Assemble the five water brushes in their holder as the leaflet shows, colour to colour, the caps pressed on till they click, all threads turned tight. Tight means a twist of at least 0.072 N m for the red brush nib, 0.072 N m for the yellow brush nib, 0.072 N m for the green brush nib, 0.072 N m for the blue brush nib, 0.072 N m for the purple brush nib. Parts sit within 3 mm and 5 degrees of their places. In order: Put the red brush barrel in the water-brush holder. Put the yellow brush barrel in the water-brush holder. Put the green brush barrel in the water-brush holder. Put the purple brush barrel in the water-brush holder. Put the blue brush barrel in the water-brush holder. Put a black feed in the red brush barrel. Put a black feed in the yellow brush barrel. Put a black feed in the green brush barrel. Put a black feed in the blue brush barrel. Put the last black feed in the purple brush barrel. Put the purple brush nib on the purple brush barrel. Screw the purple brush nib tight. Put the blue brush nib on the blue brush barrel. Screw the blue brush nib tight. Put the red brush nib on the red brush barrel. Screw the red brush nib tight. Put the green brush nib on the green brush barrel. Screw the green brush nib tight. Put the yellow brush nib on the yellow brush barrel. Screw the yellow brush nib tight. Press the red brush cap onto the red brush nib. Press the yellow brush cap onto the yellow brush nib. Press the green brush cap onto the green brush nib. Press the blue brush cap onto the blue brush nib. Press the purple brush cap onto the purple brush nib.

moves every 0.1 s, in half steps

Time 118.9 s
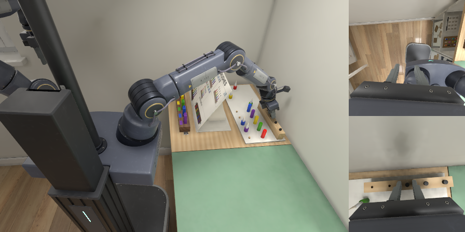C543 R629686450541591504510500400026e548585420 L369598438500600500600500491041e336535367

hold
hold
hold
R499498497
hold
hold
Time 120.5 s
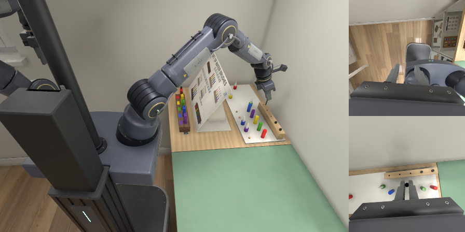C543 R615657454542591503506501400010e537561419 L369598438500600500600500491041e336535367

R407410521499506502500e433416492
R407412521497506501500e433424484
R407412521498504499500
R406414523
R404414522
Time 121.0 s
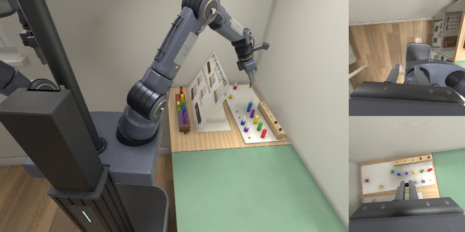C543 R590634460542591501503500400010e519541414 L369598438500600500600500491041e336535367

R403414519500496500500
R403418519500494500500
R397430519499492502500
R392450520499490502500
R386482519500492500500
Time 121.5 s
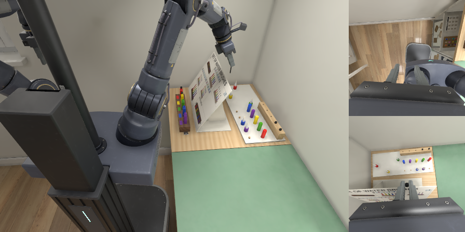C543 R563616465542591504509500400010e506530401 L369598438500600500600500491041e336535367

R380514519500494500500
R380542519
R392560515
R396572515
R401578512499502502500
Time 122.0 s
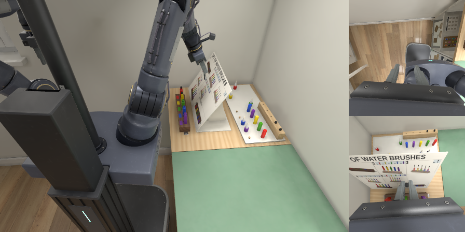C543 R534631470542591505511500401010e502529404 L369598438500600500600500491041e336535367

R406584512499504502500
R408588511
R416590509501502503500
R424590508501502503500e469532584
R449576505e476532570
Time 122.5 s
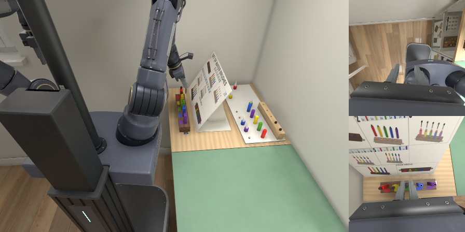C543 R512654473541591503509500400010e494535425 L369598438500600500600500491041e336535367

R472556500
R488532498
R496510499
R501498498500502500500
hold
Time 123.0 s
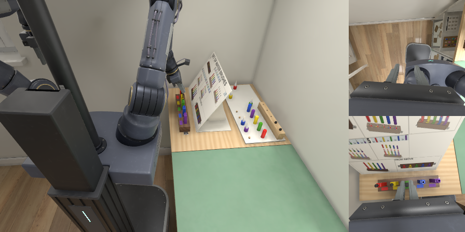C543 R509660473541591503508500400010e491538432 L369598438500600500600500491041e336535367

hold
hold
hold
R501500498
R503500497
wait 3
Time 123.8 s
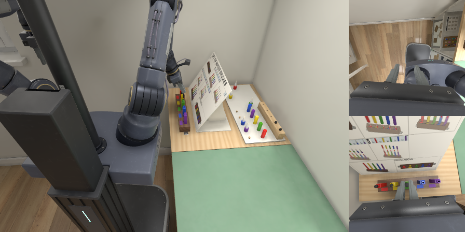C543 R510660473541591503508500400010e491539433 L369598438500600500600500491041e336535367

R498508499
R496516499502500501500
R496518499
R499516497
R499520497
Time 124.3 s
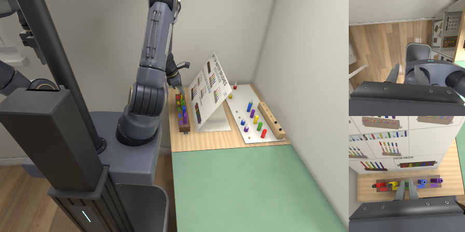C543 R509664473541591503508500400010e490540435 L369598438500600500600500491041e336535367

R501524498
R501526498
R501528498
R499526497
R499524497
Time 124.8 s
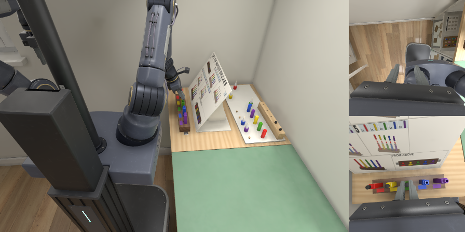C543 R509672473541591503508500400010e488545441 L369598438500600500600500491041e336535367

R501514498
hold
hold
R499502497500500500513
hold
hold
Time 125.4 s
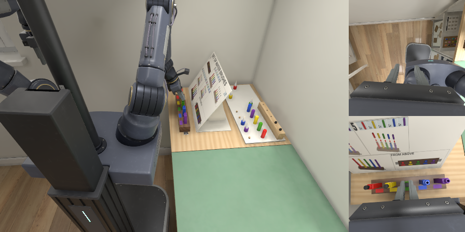C543 R509673473541591503508500400010e487546443 L369598438500600500600500491041e336535367

R501502498
hold
hold
R499494497
R493480495
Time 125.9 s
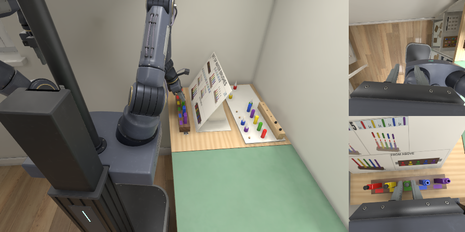C543 R509673473541591503508500400023e487546443 L369598438500600500600500491041e336535367

R490462488501496503505
R497446463498492510500
R512438434498488516500
R530436415497486520500
R544440405497486520500
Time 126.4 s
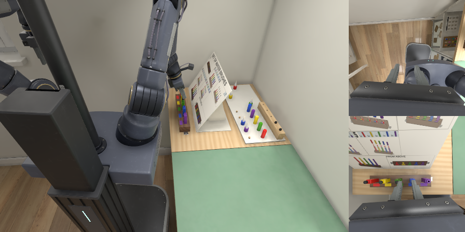C543 R511659461531595505516500401028e497534422 L369598438500600500600500491041e336535367

R559452405496488516500
R570462402498492512500
R578474410497496507500
R586480412
R592486413497500501500
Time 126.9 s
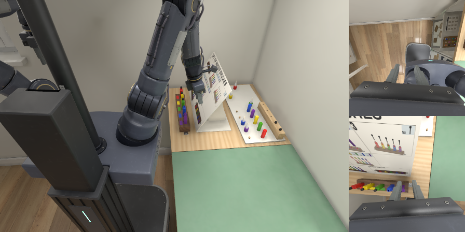C543 R530650436521598505522501402028e505528391 L369598437500600500600500491041e336535367

R596490414
R601496423500502500500
R608498434501504498500
R616504447500504496500
R621510462498502493500
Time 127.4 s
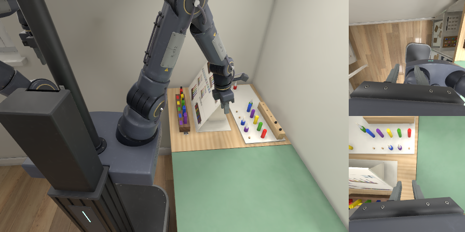C543 R557649418521598505518501402028e507528389 L369598437500600500600500491041e336535367

R624518482499502491500
R624522499501504492500
R622528518502506490500
R615530534502504488500
R610532549502504488500
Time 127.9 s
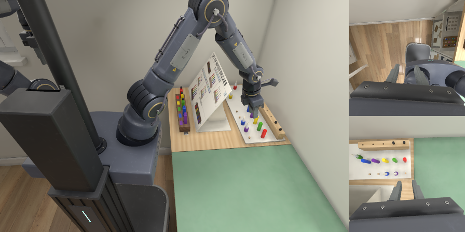C543 R590656418529596505514500401028e524540402 L369598437500600500600500491041e336535367

R607536557502504488500
R604544560500504487500
R602550559500504487500
R591558553502504490500
R579566545501502492500
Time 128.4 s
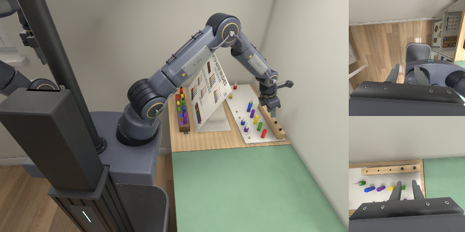C543 R618668432538592504510500401028e539561415 L369598438500600500600500491041e336535367

R555562529
R534550519501500496500
R514526509
hold
R497498501
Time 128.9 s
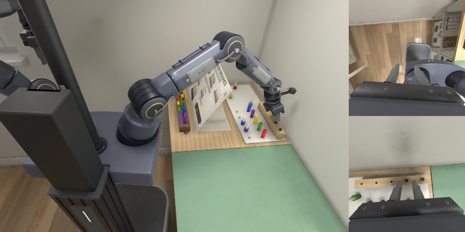C543 R627679437540591504510500400028e545575419 L369598438500600500600500491041e336535367

R498498499
R500500500
R504512500
R508526501
R511530500
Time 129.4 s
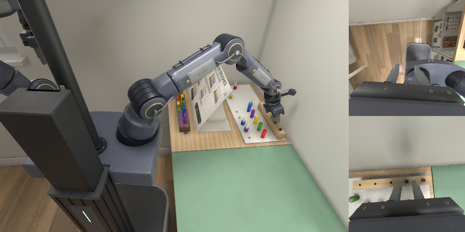C543 R628682437540591504510500400028e546578419 L369598438500600500600500491041e336535367

R510526502500500500472
R506516500
R502506501
hold
hold
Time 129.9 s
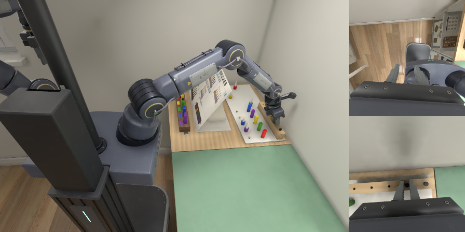C543 R630686437540591504510500400011e548583419 L369598438500600500600500491041e336535367

hold
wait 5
R496496499
hold
hold
hold
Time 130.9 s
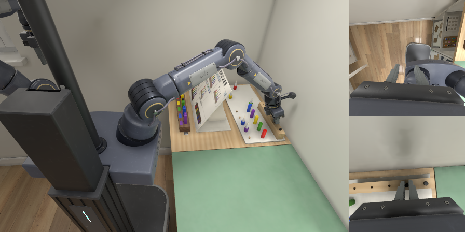C543 R630686437540591504510500400010e548582419 L369598438500600500600500491041e336535367

R496480499
R496460499
R498446499
R496444499
R483442494500494504500
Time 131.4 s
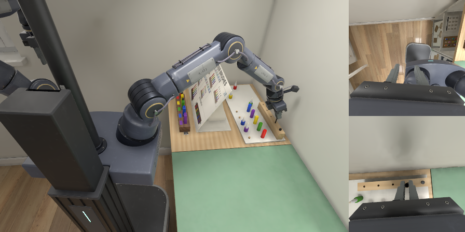C543 R629677437540591504510500400010e545576418 L369598438500600500600500491041e336535367

R463436486498486510500
R433434475497474518500e480422446
R409436468495464524500e473418435
R392436462492458527500
R388444463490456526500
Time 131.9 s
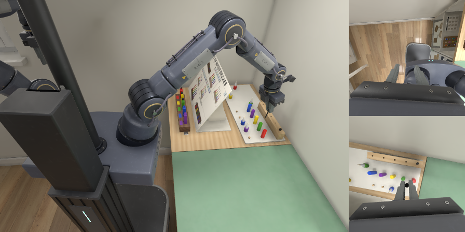C543 R611660431524597509534500406010e539556405 L369598437500600500600500491041e336535367

R385452466489452524500
R379456470489448519500
R378462478491446512500
R373468485495442509500
R375478492499440504500
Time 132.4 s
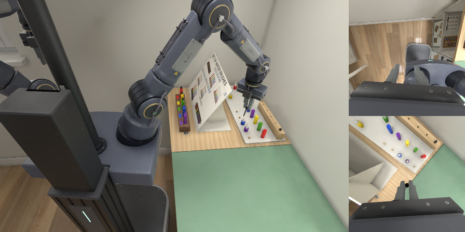C543 R577649424506600507577500436010e524539395 L369598437500600500600500491041e336535367

R373484502503438499500
R377492510508438496500
R375498520512436496500
R376504529518434496500
R377506538520432499500
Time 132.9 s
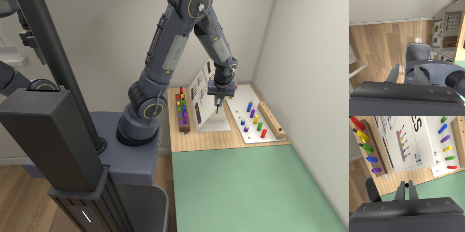C543 R544648429502598520600500490010e509529385 L369598437500600500600500491041e336535367

R384508547519430501500
R387512558518428503500
R399516571518428504500
R407518583516426508500
R422524590514428509500
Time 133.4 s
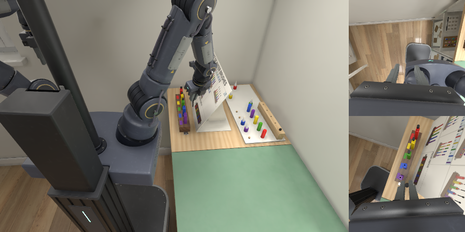C543 R517652446480594529584501554010e512531388 L369598437500600500600500491041e336535367

R436530587510436508500
R457534565507456505500
R475534540505474504500
R489522517
R499506504
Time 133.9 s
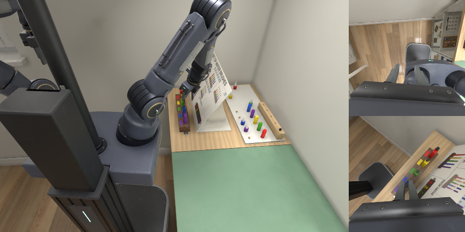C543 R509660459469591526565501576010e525540401 L369598438500600500600500491041e336535367

R501500498501500498500
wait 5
R501498498
hold
hold
R500500500
hold
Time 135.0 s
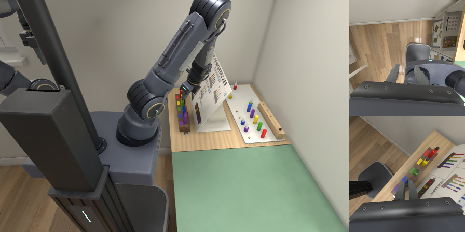C543 R509660459469591526565500576010e525540401 L369598438500600500600500491041e336535367

R500504500
R498512499498500499500
R498518499
R498518499
R500518500
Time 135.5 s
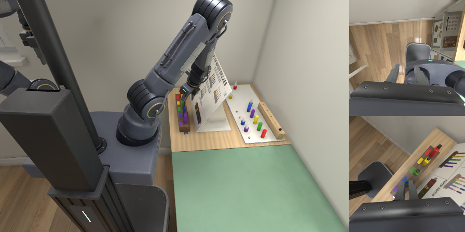C543 R509664459469592525565501576010e526542403 L369598438500600500600500491041e336535367

R501522498
R499526497
R499528497
R498528499
R500526500
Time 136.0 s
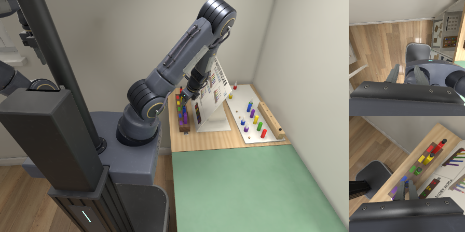C543 R509671459469592525565501576010e531547407 L369598438500600500600500491041e336535367

R501520498
hold
R499502497
hold
hold
R498502499500500500513
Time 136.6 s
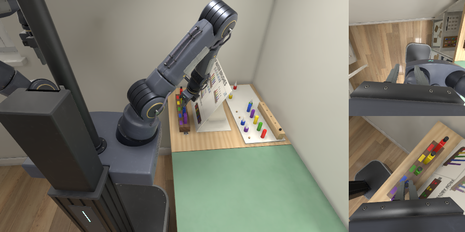C543 R509673459469592526565500576010e532549408 L369598437500600500600500491041e336535367

hold
hold
hold
hold
R499498497
R503488493
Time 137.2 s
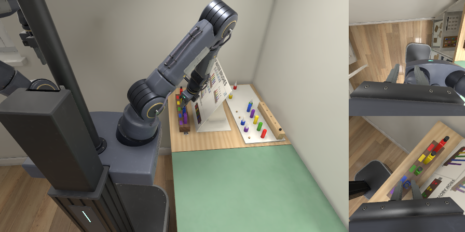C543 R509673459469592525565501576023e532550409 L369598438500600500600500491041e336535367

R509474486
R521464465500504500505
R534466436502508501500
R545470412502512501500
R555476399502516501500
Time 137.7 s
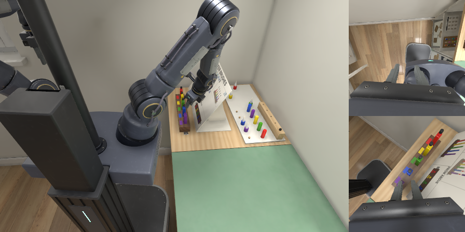C543 R514666449470591527568500574023e529543394 L369598438500600500600500491041e336535367

R569478400500526500500
R584480407498536499500
R600482426494548498500
R615486445489562496500
R622492464485570494500
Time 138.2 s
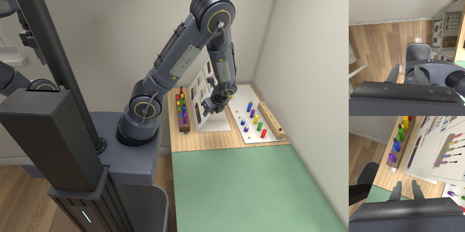C543 R536661426481592534588501548028e522537382 L369598437500600500600500491041e336535367

R628496482485574494500
R626500494486570497500
R625506496490562498500
R627510496494554500500
R628516494496544499500
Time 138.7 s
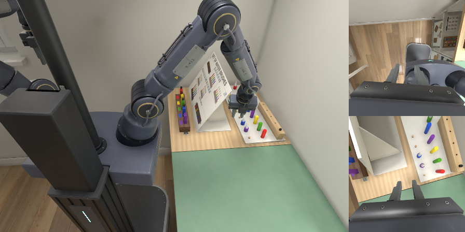C543 R574662422504596527598501483028e529542388 L369598437500600500600500491041e336535367

R625520495501534498500
R626524494506526496500
R624526493510518495500
R622530492513512494500
R619534495513508494500
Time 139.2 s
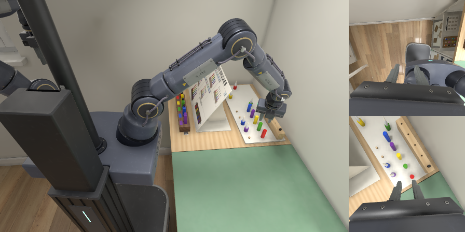C543 R607668421512595530592501461028e544559389 L369598437500600500600500491041e336535367

R614540498513504494500
R593540503511502493500
R564540507508502495500
R533528508
R511514504
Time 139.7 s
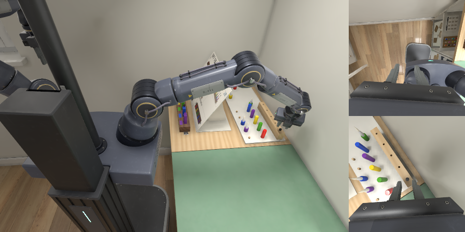C543 R629679422516592537591501459028e555582388 L369598437500600500600500491041e336535367

hold
hold
hold
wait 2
R497496501
hold
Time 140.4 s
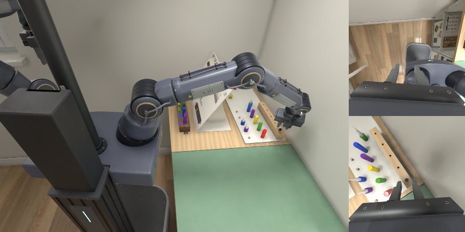C543 R629679422516591537591501459028e555582388 L369598437500600500600500491041e336535367

hold
hold
R500514506501502498500
R502528511
R503532514
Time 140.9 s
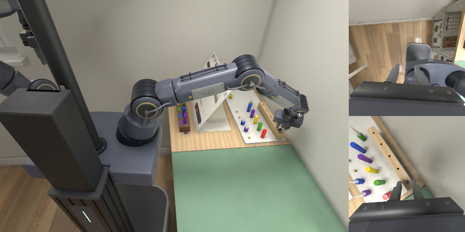C543 R629682423517591537591500458028e556584389 L369598437500600500600500491041e336535367

R503526510500500500472
R500514504
R499506502
hold
hold
